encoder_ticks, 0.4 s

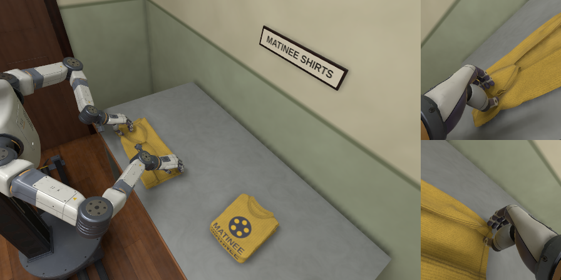R joints 72 49 -94 100 23 -48 75, 643 -202 33, 26 3 -97, 96 10 26, 30, tips 15 24 125, 21 69 125, 4 69 125, -12 70 122, -28 72 109. L joints 73 42 -103 127 14 -87 102, 496 127 43, 25 3 -97, -96 -9 -25, 30, tips 15 -25 124, 21 -69 125, 4 -69 125, -13 -70 122, -28 -71 109. Torso joints 656. Base. Camera 391 -936 1026, 36 60 -71, 89 -44 8
2872,2607,974,3189,2312,1506,2896,30,15,24,125,21,69,125,4,69,125,-12,70,122,-28,72,109,2882,2529,874,3497,2202,1063,3203,30,15,-25,124,21,-69,125,4,-69,125,-13,-70,122,-28,-71,109,656,0,0,2048

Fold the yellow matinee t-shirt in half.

2952,2575,944,3134,2598,1454,2725,34,15,22,125,21,71,126,4,71,126,-12,71,122,-28,74,109,2908,2538,927,3477,2393,1096,3140,33,15,-22,124,21,-70,125,4,-71,125,-13,-71,122,-28,-73,109,656,0,0,2048
